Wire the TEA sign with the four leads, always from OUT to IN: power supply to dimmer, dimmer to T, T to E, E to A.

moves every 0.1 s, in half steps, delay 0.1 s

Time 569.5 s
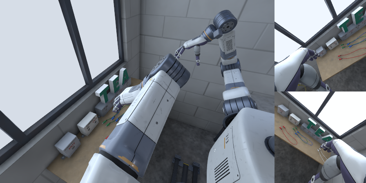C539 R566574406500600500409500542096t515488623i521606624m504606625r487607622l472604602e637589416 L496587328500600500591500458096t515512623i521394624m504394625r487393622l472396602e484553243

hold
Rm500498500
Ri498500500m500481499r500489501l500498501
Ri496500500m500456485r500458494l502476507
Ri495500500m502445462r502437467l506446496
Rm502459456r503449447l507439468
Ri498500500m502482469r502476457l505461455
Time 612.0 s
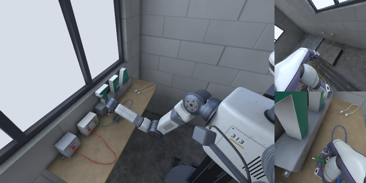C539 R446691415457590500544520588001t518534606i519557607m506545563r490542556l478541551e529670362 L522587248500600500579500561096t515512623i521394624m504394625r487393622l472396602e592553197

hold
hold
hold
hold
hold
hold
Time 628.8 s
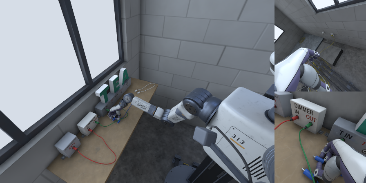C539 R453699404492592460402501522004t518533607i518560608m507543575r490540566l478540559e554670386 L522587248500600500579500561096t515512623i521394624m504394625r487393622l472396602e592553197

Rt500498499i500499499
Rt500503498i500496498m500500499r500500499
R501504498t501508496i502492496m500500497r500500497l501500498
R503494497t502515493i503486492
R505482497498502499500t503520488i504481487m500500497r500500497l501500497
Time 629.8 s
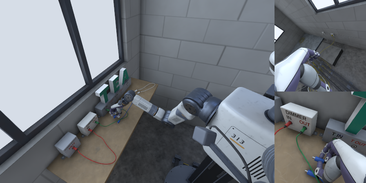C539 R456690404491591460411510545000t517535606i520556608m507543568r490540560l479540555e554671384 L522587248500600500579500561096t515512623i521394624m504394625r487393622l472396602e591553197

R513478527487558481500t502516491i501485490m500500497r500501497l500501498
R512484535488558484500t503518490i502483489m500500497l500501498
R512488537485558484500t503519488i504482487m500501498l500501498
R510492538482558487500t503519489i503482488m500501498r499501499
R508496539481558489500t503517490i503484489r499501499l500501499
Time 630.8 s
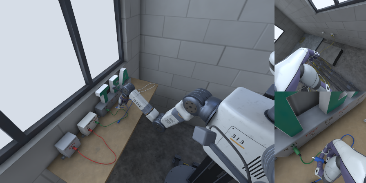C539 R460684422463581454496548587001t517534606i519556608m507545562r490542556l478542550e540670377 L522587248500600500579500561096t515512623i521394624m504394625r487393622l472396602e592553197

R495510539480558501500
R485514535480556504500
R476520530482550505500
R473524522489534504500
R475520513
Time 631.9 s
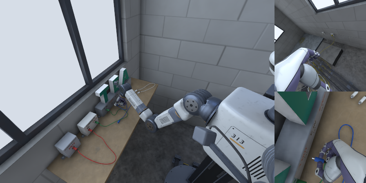C539 R454690432439571465535564568001t517534606i521556608m507545562r490543555l478542550e527666373 L522587248500600500579500561096t515512623i521394624m504394625r487393622l472396602e592553197

R486496509495500488500
R486498509495500488500
R486498509497500492500
R486498507
R488500505498502499500
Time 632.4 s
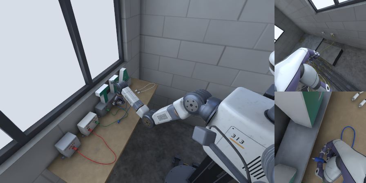C539 R451690434446575462541563566001t517534606i521556608m507545562r490543555l478542550e522661378 L522587248500600500579500561096t515512623i521394624m504394625r487393622l472396602e592553197

R488500505
R490498505
R495498503501500498500t503511495i500489494l501500501
Rt504513493i501487492
Rt505515492i502486491
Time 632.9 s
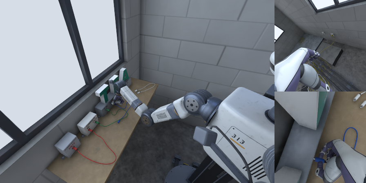C539 R449689435446575462543563565001t516535606i520556608m507545562r490543555l478542550e520659379 L522587248500600500579500561096t515512623i521394624m504394625r487393622l472396602e592553197

Rt505517490i504484490
R496502502t506522486i505480485m500500501
R492502503498500499500t506527481i506476480
R489500506
R486500507498500496500t506528480i506475480
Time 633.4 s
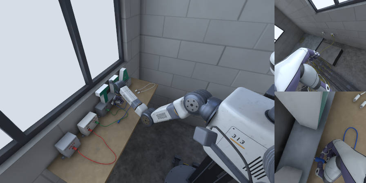C539 R448689435447576462543563565001t516535606i519556608m507545563r490543555l478542551e519659379 L522587248500600500579500561096t515512623i521394624m504394625r487393622l472396602e592553197

R485500508
R481500510500500497500
R478500510498500499500
R479500508
R478500510500500500500i507474479
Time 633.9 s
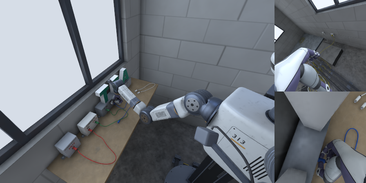C539 R447689436449577461545563564000t514536606i519556608m507545563r490543555l478542551e517656381 L522587248500600500579500561096t515512623i521394624m504394625r487393622l472396602e591553197

R475500513
R473500513
R496506502500500500500
hold
hold
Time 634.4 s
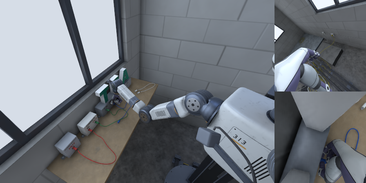C539 R446689436449577461546562563000t511537605i518556608m507545563r490543555l478542551e516655382 L523587247500600500579500561096t515512623i521394624m504394625r487393622l472396602e592553197

hold
hold
hold
R499506502
R501506498t507520487i505479485
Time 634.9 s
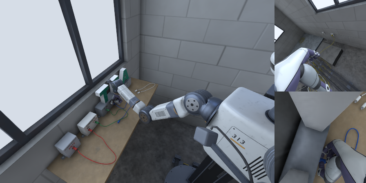C539 R446689436449577461546562563000t512537605i519556608m507545563r490543555l478542551e516656382 L522587248500600500579500561096t515512623i521394624m504394625r487393622l472396602e592553197

Rt502508496i501492496
Rt500499500i500501500
Rt500497500i500503500
Rt500495501i499505500
Rt503491502i499508499m500499505r500498504l500498504
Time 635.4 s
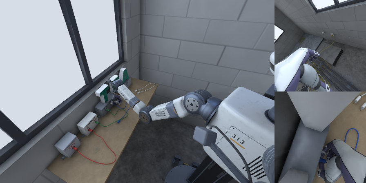C539 R446690436449577461546562563003t511534605i518559608m507545563r490543556l478542551e517656382 L522587248500600500579500561096t515512623i521394624m504394625r487393622l472396602e592553197

Rt505492502m500498507r500499503l500499503
Rt505498500i499503499m500498507r500498506l501498506
R502496501m500500506l500499503
R510486506i500499500m500500504l500500503
R519474511501496498500t501501500r500500502l500500502
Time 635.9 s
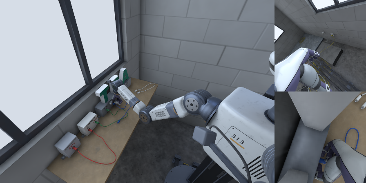C539 R446690436450577461546563563011t517528606i517565607m507543572r490540562l478540556e517656382 L522587248500600500579500561096t515512623i521394624m504394625r487393622l472396602e592553197

R536470508511480494500t501501500m500500502r500500502
R544470498523464489500r500500502
R544480483532454488500r500500502l501500501
R533488471535450491500r500500502
R516496458535448493500l500500501
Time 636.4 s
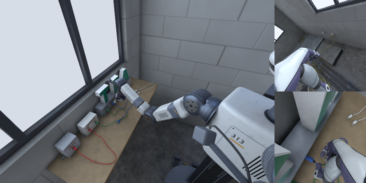C539 R456684436466587464531547583010t518529606i518565608m507543574r490540565l479540559e524660383 L522587248500600500579500561096t515512623i521394624m504394625r487393622l472396602e592553197

R500500452535448496500
R488504450535448499500
R484504451534448503500e557522502
R481504452536446508500
R480504453535446512500
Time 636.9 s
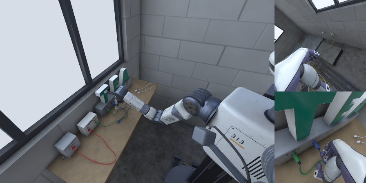C539 R456684424480596482487516598010t518529606i518565608m507543574r490540566l478540559e538668382 L522587248500600500579500561096t515512623i521394624m504394625r487393622l472396602e591553197

R479504455532448515500
R479506455530448518500
R479510457528448519500
R479514457526448522500e569500515
R480522459521454524500e560498513
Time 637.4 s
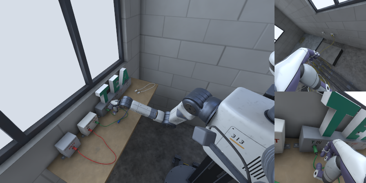C539 R450686413471596499443484581010t518529606i518565608m507543574r490540566l478540559e555671383 L522587248500600500579500561096t515512623i521394624m504394625r487393622l472396602e592553197

R482534460517462520500e549498508
R486544467508472512500
R492546472502478504500
R495534464499476502500
R500518452500472500500
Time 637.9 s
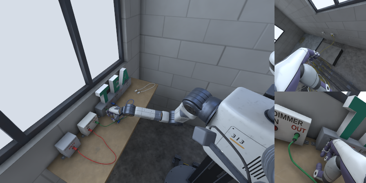C539 R446695404460592497425469559010t518529606i518565608m507543574r490540566l478540559e565671385 L522587248500600500579500561096t515512623i521394624m504394625r487393622l472396602e592553197

R509504447500470500500
R520500446500470500500
R533500457499470502500
R543500469499470502500
R554500484498468499500
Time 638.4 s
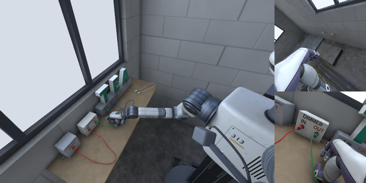C539 R450696391462592487413469537010t518530606i518565608m507543574r490540566l478540559e572666393 L522587248500600500579500561096t515512623i521394624m504394625r487393622l472396602e592553197

R558500495498470499500
R554500505498476499500
R546498511498484499500
R524486518491488492500
R505478525483492483500
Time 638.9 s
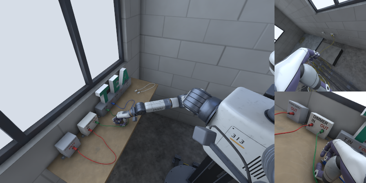C539 R464696390467592479406470518009t518530606i518565608m507543574r490540566l478540559e583651409 L522587248500600500579500561096t515512623i521394624m504394625r487393622l472396602e592553197

R492480536477494475500
R493490544474496469500e438394571
R493492544474496469500e448430542
R494494540477498475500e468482512
R498496527483498486500e486508498
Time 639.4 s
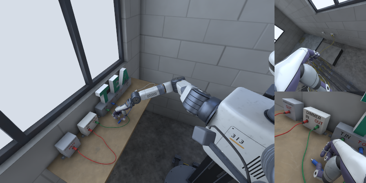C539 R463692399490590459401497517010t518529606i518565608m507543574r490540566l478540559e572628426 L522587248500600500579500561096t515512623i521394624m504394625r487393622l472396602e592553197

hold
R500500503498500499500
hold
Rt500499500
R502504494500504500500
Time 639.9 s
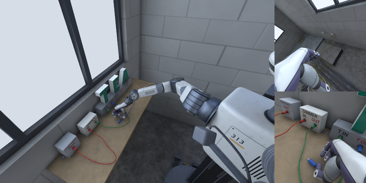C539 R463692402494589454401502516010t518529606i518565608m507543574r490540566l478540559e570629426 L522587248500600500579500561096t515512623i521394624m504394625r487393622l472396602e592553197

R506510484500508500500e512514492
R507514480500508500500e515526486
R504518480499506502500e512530484
R502520483e506530484
R501522487e503530484
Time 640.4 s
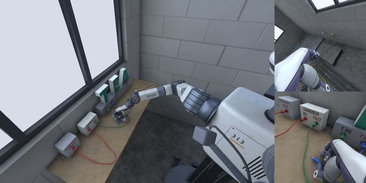C539 R465695398491588454402502522010t518529606i518565608m507543574r490540566l478540559e572633424 L522587248500600500579500561096t515512623i521394624m504394625r487393622l472396602e591553197

R498520490e502530483
R498516493t500501500i500499500e502528483
R498508496t500505500i501495500e501518487
R500506497
Ri500496500
